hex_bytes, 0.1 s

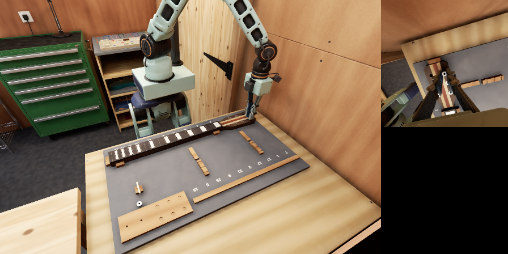R 269 498 692, 0 100 -1, 41 -1 -91, 13. Base. Camera 561, 0 64 77, 100 1 0

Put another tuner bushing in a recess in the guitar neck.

800800800800800800FF9800800800
